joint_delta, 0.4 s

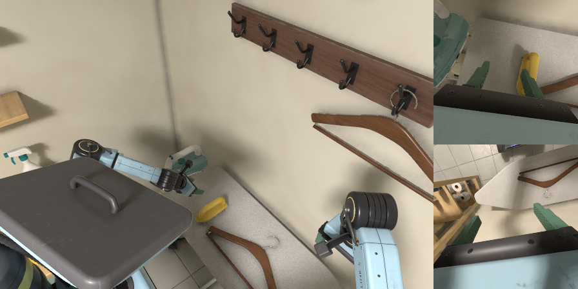R joints 113 39 -81 82 -74 115 -132, 465 -239 1379, 0 0 -100, 0 100 0, 110. L joints 85 75 -114 112 -147 45 66, 482 416 1028, 64 10 -76, 2 -99 -12, 65. Torso joints 445. Camera 53 -340 2048, 43 60 -67, 80 -60 -2

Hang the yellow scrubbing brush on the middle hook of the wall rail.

R500500500501500500501500 L442445502540359500688500
